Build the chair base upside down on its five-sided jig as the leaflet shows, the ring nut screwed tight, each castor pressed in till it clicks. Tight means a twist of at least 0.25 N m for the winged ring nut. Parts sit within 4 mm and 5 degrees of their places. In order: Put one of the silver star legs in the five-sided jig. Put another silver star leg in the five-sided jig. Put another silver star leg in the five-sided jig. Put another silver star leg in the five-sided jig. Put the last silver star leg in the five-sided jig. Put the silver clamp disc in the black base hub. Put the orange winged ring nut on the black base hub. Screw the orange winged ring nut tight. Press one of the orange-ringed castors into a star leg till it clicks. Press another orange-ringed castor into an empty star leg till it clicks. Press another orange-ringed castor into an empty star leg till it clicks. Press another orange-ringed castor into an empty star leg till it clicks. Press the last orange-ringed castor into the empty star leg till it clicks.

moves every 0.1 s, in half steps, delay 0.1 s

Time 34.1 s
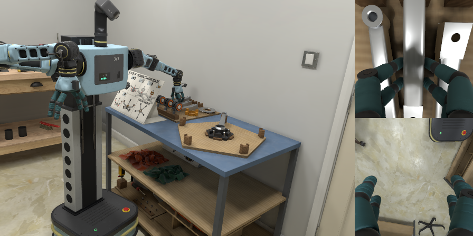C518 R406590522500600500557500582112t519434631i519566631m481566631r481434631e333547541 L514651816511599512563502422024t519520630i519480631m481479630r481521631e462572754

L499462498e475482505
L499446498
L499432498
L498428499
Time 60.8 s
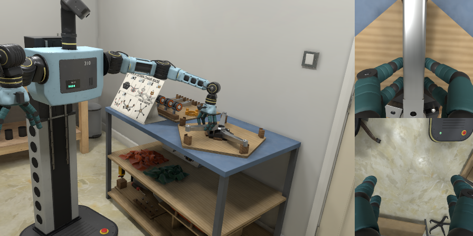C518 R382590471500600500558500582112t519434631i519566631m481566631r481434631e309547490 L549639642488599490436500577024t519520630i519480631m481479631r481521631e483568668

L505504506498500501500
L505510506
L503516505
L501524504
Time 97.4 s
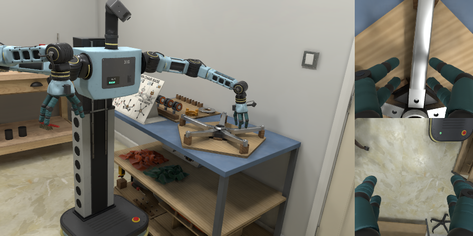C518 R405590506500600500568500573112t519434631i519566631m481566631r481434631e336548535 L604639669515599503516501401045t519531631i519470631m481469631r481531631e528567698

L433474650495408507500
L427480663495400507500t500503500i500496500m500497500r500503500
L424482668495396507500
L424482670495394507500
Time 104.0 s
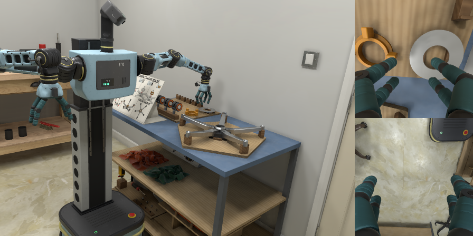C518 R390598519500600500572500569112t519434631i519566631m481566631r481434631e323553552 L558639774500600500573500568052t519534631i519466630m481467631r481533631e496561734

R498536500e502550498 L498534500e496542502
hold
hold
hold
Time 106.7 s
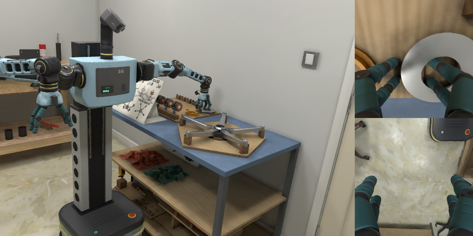C518 R390604519500600500572500569112t519434631i519566631m481566631r481434631e323561552 L559654777501600501578499562045t519529631i519468631m481468631r481530631e502576731

Lt500495500m500505500
Lt500501500i500505500m500505500r500495500
Li500505500m500505500r500495500
Li500505500m500506500
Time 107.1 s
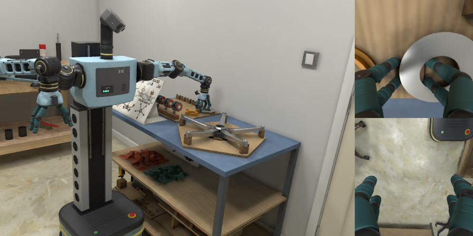C518 R390604519500600500572500569112t519434631i519566631m481566631r481434631e323561552 L559654777501600501578499562039t519525631i519470631m481472631r481525631e502577730

L502502502i500506500r500501500
L502500502502500498500m500506500
L506492505502500496500i500506500m500501500
L507484509505500494500i500506500
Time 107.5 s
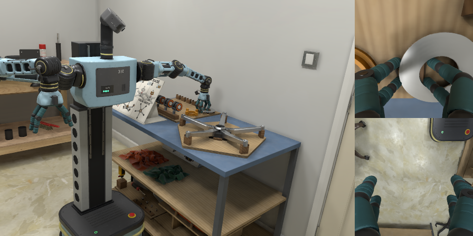C518 R390604519500600500572500569112t519434631i519566631m481566631r481434631e323561552 L559654777501600501578499562038t519528631i519474631m481474632r481525631e502576731

L513472511505500492500i500506500
L519462516509500489500t500494499i500508498m500510498r500491498
L528456521511500485500t500483495i500522491m500525491r500476492
L534452527514500481500t500474490i500534482m500537482r500464483
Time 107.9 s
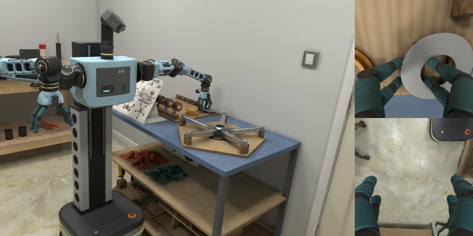C518 R391603520500600500572500569112t519434631i519566631m481566631r481434631e323561552 L561651779504600503578495562034t519528631i519478632m481476631r481525631e501574732

L539452532516500479500t500476490i500534480m500535480r500465481
L541454534518500478500t500480491i500529483m500529482
L539454532516500479500t500484494i500521488m500521488r500472485
L536452529514500481500t500489496i500515491m500516491r500474485
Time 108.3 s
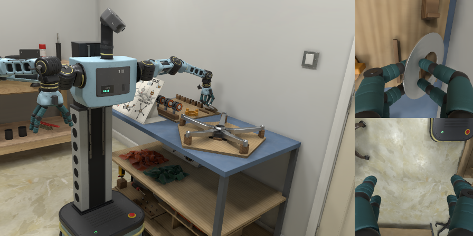C518 R390603519500600500572500569112t519434631i519566631m481566631r481434631e323561552 L567643784515598512577480561001t518513626i519495625m481495625r481512627e499571732

L526442520509500487500t500492497i500515491
L511436509r500477486
L491432493498500504500i500514492r500478487
L472436479491500511500t500491496
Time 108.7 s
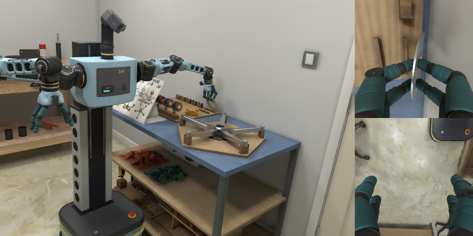C518 R391603520500600500572500569112t519434631i519566631m481566631r481434631e323561552 L573635788523596518575471560000t518511626i519497624m481495625r481509626e499568732

L457444468484500521500i500511494r500478486
L447456459478500526500t500490495
L445466459477500528500i500510495m500514492
L449474459477500528500r500477485
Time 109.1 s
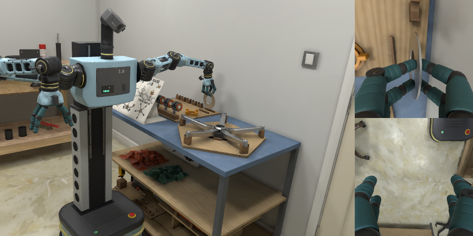C518 R391603520500600500572500569112t519434631i519566631m481566631r481434631e323561552 L567626784515598512577481561000t518511627i519498624m481496624r481509627e497563733

L459482468482500522500
L470488477486500517500
L481492486m500514493
hold
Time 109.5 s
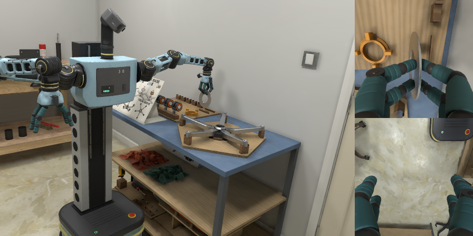C518 R391603520500600500572500569112t519434631i519566631m481566631r481434631e323561552 L560623778502600502578497562000t518511627i519498624m481496624r481509627e497561733

L494496495i500510495
Lr500477484
L496498498
Lt500490494
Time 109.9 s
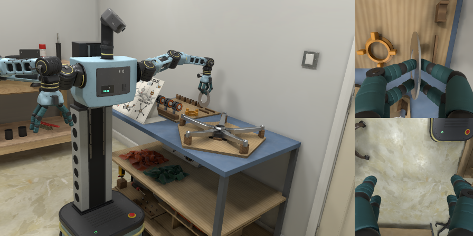C518 R391603520500600500572500569112t519434631i519566631m481566631r481434631e323561552 L559623777500600500578500562000t518511627i519498624m481495625r481509627e497561733

Li500509495
hold
Li500509496
hold
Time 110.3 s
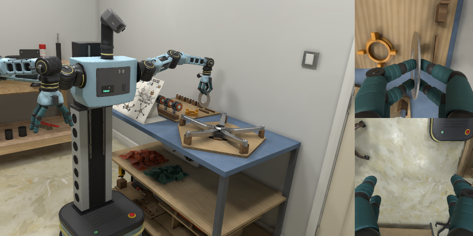C518 R391603520500600500572500569112t519434631i519566631m481566631r481434631e323561552 L559623777500600500578500562000t518511626i519497624m481495625r481509627e497561733

hold
L498498498r500476483
hold
hold
hold
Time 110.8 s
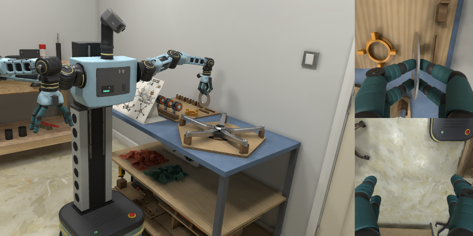C518 R391603520500600500572500569112t519434631i519566631m481566631r481434631e323561552 L559623777500600500578500562000t518511626i519497625m481495625r481508627e497561733

L499496488500504500500e491502507
L502494472500510500500e483494511
L507492444500522500500
L510490415500534500500
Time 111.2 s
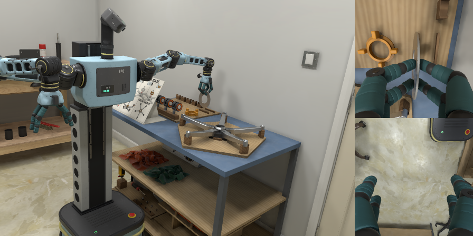C518 R391603520500600500572500569112t519434631i519566631m481566631r481434631e323561552 L560623775500600500580500560000t518511626i519497625m481495625r481508627e496561734

L515488379498548500500
L519486353498560500500
L521484335498566500500r500476482
L523484327498570500500
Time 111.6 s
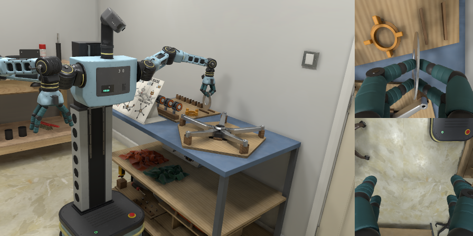C518 R390603520500600500572500569112t519434631i519566631m481566631r481434631e323561552 L563622756500600501593500538000t518511626i519497625m481495625r481508627e490556735

L524484325498570500500e509492493
L524486323498572500500i499509496e523504490
L524486323498572500500e535512485
L524486323498572500500i499509496e548522480
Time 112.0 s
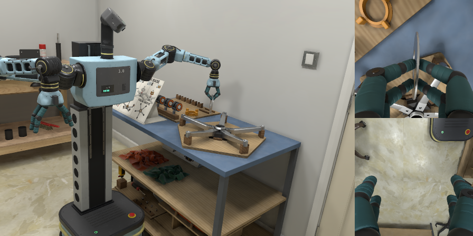C518 R391603519500600500572500569112t519434631i519566631m481566631r481434631e323561552 L567619729500600501600500500000t518511626i519497625m481495626r481508626e491554734

L524486323498572500500m499515492
L524484323498570500500i499510495m499515492
L524484325498570500500i499510495m499515492
L524486325498570500500i499510495m499515492
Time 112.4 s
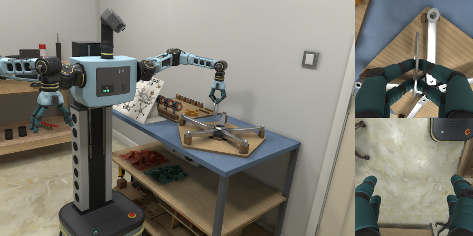C518 R391603519500600500572500569112t519434631i519566631m481566631r481434631e323561552 L571617701500600501592500461000t518510625i519496626m481495626r481508626e499558731

L523488327498570500500t501491496i499510495m499515492
L523488329498570500500i499510495m499516491
L523490335498566500500i499510495m499516491
L520492343498564500500i499511494m499516491
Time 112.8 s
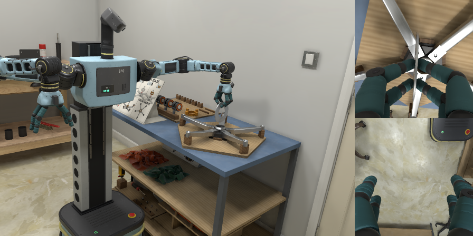C518 R391603519500600500572500569112t519434631i519566631m481566631r481434631e323561552 L576616674500600501570501429000t519510625i519496626m481494626r481507626e513568720

L516496361498556498500i499511494m499516491
L513500381498548498500i499511494m499516491
L510506411498536498500i499511494m499516491
L506510436498526498500i499511494m499516491
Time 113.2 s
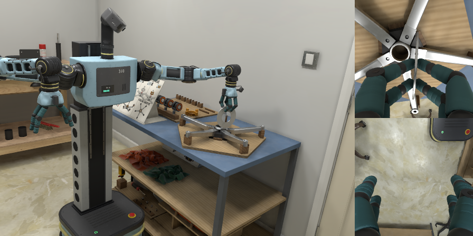C518 R391604519500600500572500569112t519434631i519566631m481566631r481434631e323560552 L579616652500600500546500411000t519510625i519496626m481494626r481507626e524579704

L503514464i499511494
L502514482500508498500
hold
hold
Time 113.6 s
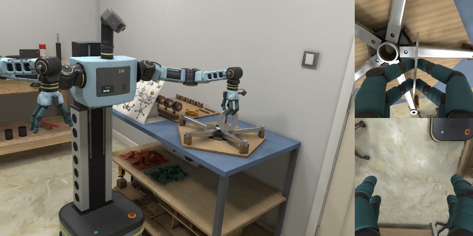C518 R391603519500600500572500569112t519434631i519566631m481566631r481434631e323560552 L580618645500600500538500407000t519510625i519496626m481494626r481507626e527582697

hold
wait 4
L498498504
hold
Lm500517490
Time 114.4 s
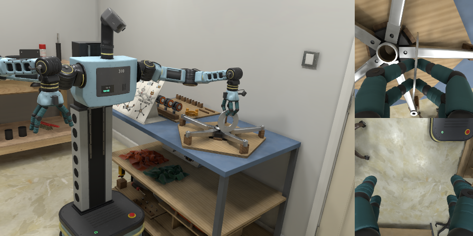C518 R391604519500600500572500569112t519434631i519566631m481566631r481434631e323560552 L580619645500600500537500407000t519510625i519496626m481494626r481507626e527582697

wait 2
L498500502
L498508502
L498518504t499492496
L495528506
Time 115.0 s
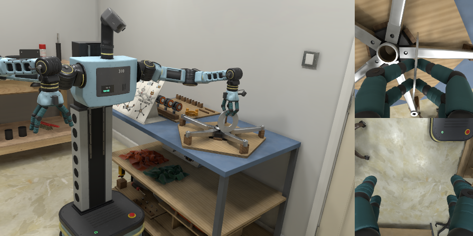C518 R391604519500600500572500569112t519434631i519566631m481566631r481434631e323560552 L580619645500600500537500407000t519510625i519496626m481494626r481507626e526582697

L492532519
L485538533
L481546553500500502500t500493497
L478552564i500518487m500521487r500483491
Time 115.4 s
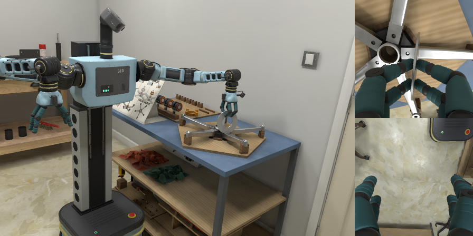C518 R390604519500600500572500569112t519434631i519566631m481566631r481434631e323560552 L579622648501600500537499407000t518508624i519495626m481493626r481506624e525582700

L478556570t500496499r500487494
L476558566i500521486m500524485r500489496
L476560560i500522485m500526483
L477562556m500526483
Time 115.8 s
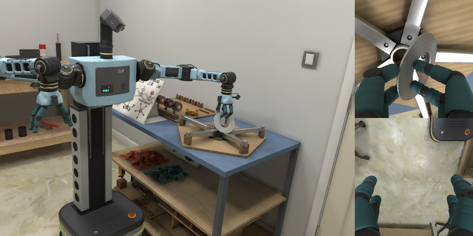C518 R390604520500600500572500569112t519434631i519566631m481566631r481434631e323561552 L575628658502600498537497407000t518507623i519491627m481489629r481502620e520577711

L479562554
L483560551
L486556545
L486550541t500496502i500526483m500527483r500489501
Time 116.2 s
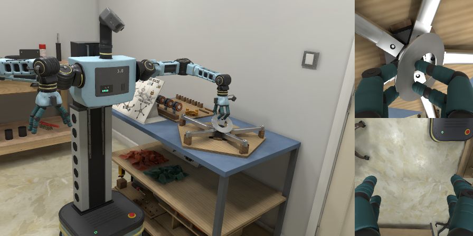C518 R389604519500600501573499569112t519434631i519566631m481566631r481434631e323561552 L573632663504600492537491408006t518509622i519487630m481486630r481505618e515570719

L487546537t500499504i500524486m500525486r500492504
L487546535t500500504i500524486m500524486r500493505
L489544533t500503506i500518491m500519491r500498507
L489540529t500508507i500505497m500505497r500510512
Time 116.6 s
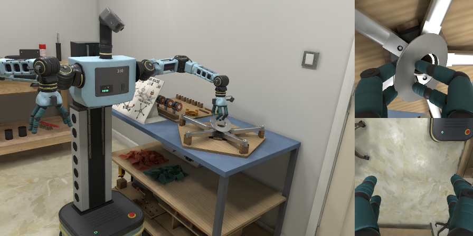C518 R390604519500600500572500569112t519434631i519566631m481566631r481434631e323561552 L571634667505599490537489408010t518509621i519483631m481482631r481505617e512566721

L492534523t500513508i500496499m500496499r500514511
L493522511t500515506i500492499m500492499r500521510
L495508506t500514504i500491499m500492499r500522508
L493500505t500512503r500515504
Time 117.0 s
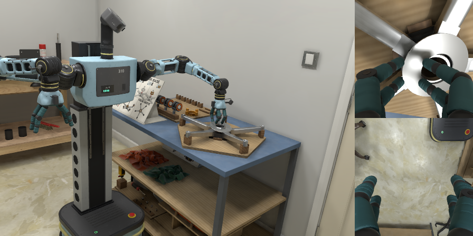C518 R391603520500600500572500569112t519434631i519566631m481566631r481434631e323561552 L570639671501600496537496407028t518522629i519477631m481476631r481518628e512567721

L495500508r500507501
Lt500501500r500501499
hold
Lt500498499
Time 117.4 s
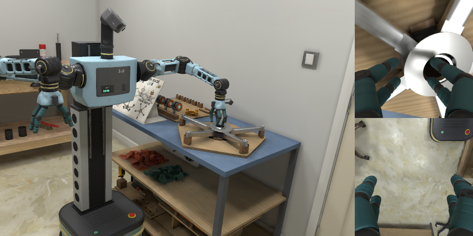C518 R391603519500600500572500569112t519434631i519566631m481566631r481434631e323561552 L570639672500600499537499407047t518533632i519469631m481469631r481532631e513567721

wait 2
L498494502
L498488500t500504500i500496500m500496500r500503500
L500478496502500500500
L503470486506500503500t500506500i500494500m500494500r500506500
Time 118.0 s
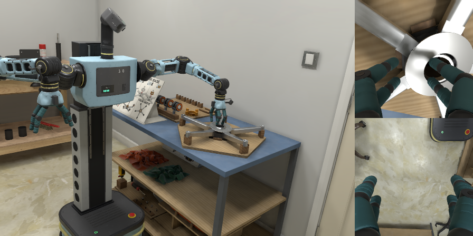C518 R391603519500600500572500569112t519434631i519566631m481566631r481434631e323561552 L570639672500600500537500407047t518531631i519469631m481469631r481532631e513567721

L508468475512502505500t500510500i500489500m500489500r500511500
L514470461517504508500t500505500i500494500m500494500r500506500
L519476449523504508500t500515500i500485500m500485500r500515500
L519482441525504508500t500505500i500495500m500495500r500505500e552576412
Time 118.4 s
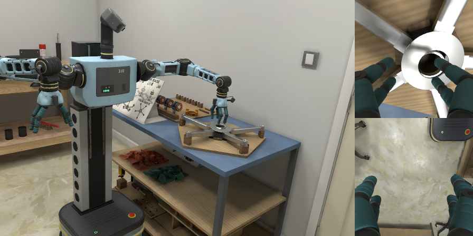C518 R390603519500600500572500569112t519434631i519566631m481566631r481434631e323561552 L571634669498600504536505407064t518541631i519460631m481460631r481540631e516572718

L519492443525504508500t500515500i500485500m500485500r500515500
L515500449524504506500t500507500i500494500m500494500r500506500
L510512461518504504500t500515500i500484500m500484500r500516500
L506524474512504503500t500513500i500486500m500486500r500514500
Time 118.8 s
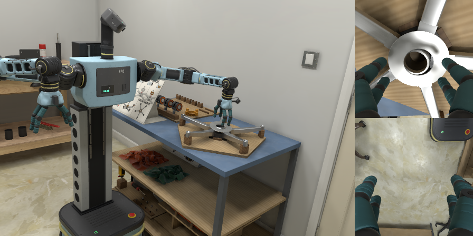C518 R391603519500600500572500569112t519434631i519566631m481566631r481434631e323561552 L574632661493598517534519408089t518553631i519448631m481448631r481552631e523583704

L503530488506502501500
L500532500
L495528506
L495520512r500501500
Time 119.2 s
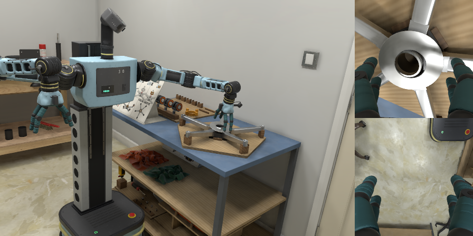C518 R391603519500600500572500569112t519434631i519566631m481566631r481434631e323561552 L575636657491597523532524408112t518566631i519435631m481435631r481565631e525586699

L493510513
L493504515
L495500514
L497496512t500499500
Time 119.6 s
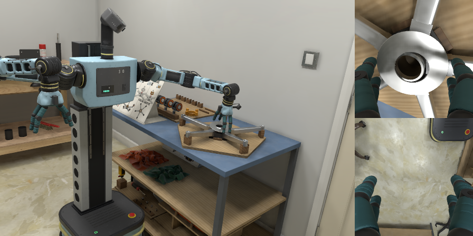C518 R390603519500600500572500569112t519434631i519566631m481566631r481434631e323561552 L575639659492597523532524408112t518567631i519434631m481434631r481566631e524586701

L497488506
L498480500
L498470496
L500466496
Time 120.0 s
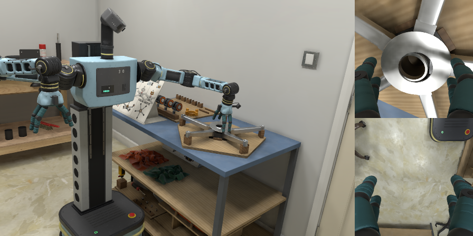C518 R391603519500600500572500569112t519434631i519566631m481566631r481434631e323561552 L574638660492597523532524408112t518566631i519434631m481434631r481566631e524585702

L500468496
L500476500
L500484500
hold
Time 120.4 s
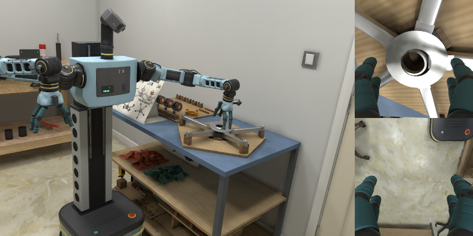C518 R391604519500600500572500569112t519434631i519566631m481566631r481434631e323561552 L575633660492597523532524408112t518566631i519434631m481434631r481566631e525584701

hold
hold
hold
L498492502
L498486500
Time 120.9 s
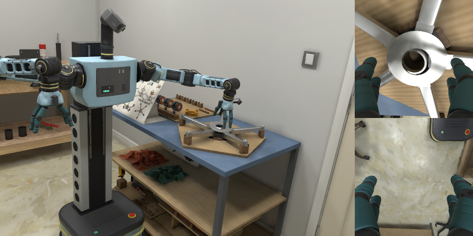C518 R391604519500600500572500569112t519434631i519566631m481566631r481434631e323561552 L575632660492597523532524408112t518566631i519434631m481434631r481566631e525584701

L498484498
L501490494
L503504490500498500500
L503520490
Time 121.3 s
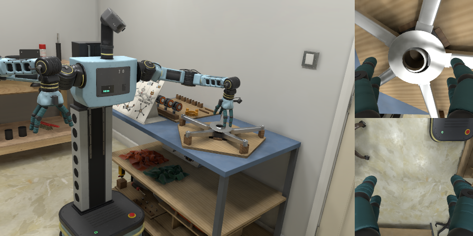C518 R390603519500600500572500569112t519434631i519566631m481566631r481434631e323561552 L575630659492597523532524408112t518566631i519434631m481434631r481566631e525584700

L503534492
L500542496
L498540502
L495532508
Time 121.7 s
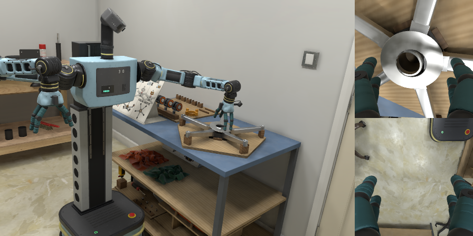C518 R391604519500600500572500569112t519434631i519566631m481566631r481434631e323561552 L575635658491597523533524409112t518566631i519434631m481434631r481566631e525585699

L495520512
L493510515
L493504515
L493498513
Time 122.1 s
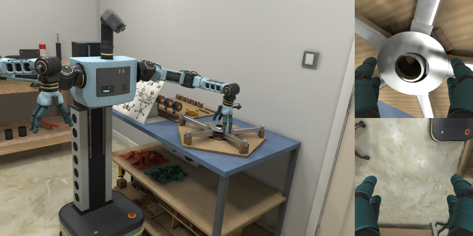C518 R391604519500600500572500569112t519434631i519566631m481566631r481434631e323561552 L575639659492597523533524409112t518566631i519434631m481434631r481566631e525586700

L497490508
L498482502
L500472496
L501466494
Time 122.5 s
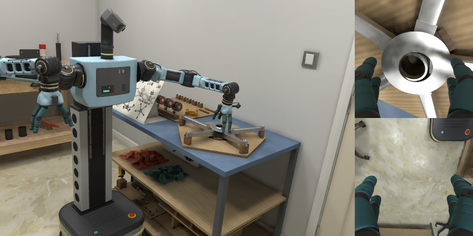C518 R391603519500600500572500569112t519434631i519566631m481566631r481434631e323561552 L574637660492597523533524409112t518566631i519434631m481434631r481566631e524585702

L500466496
L498472500
hold
L498490502
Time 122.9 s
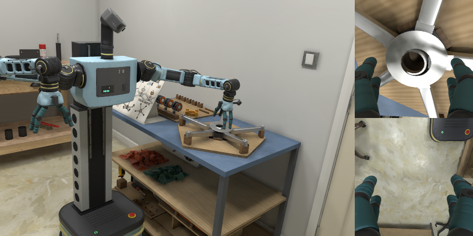C518 R391604519500600500572500569112t519434631i519566631m481566631r481434631e323561552 L575633660492597523533524409112t518566631i519434631m481434631r481566631e525584701

hold
hold
hold
L500494500
L500488500
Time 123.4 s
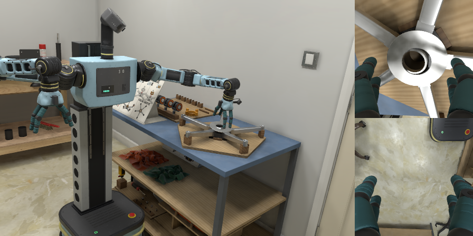C518 R391604519500600500572500569112t519434631i519566631m481566631r481434631e323561552 L575632660492597523533524409112t518566631i519434631m481434631r481566631e525584701

L500486498
L500486496
L501496492
L503510490
